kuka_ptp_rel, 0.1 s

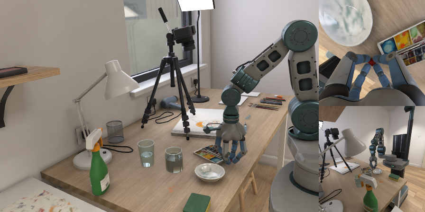R joints 68 -84 3 139 0 38 107, 366 -85 36, 1 0 -100, -2 -100 0, 19, tips 0 -19 157, 18 0 156, 0 19 157, -18 0 157. Torso joints 469. Camera 36 843 578, 55 -78 -30, -83 -56 -7

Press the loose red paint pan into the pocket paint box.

PTP_REL {A1 3.06, A2 -1.02, A3 2.20, A4 -4.06, A5 -0.04, A6 1.81, A7 0.56}
GRIP(17.2)
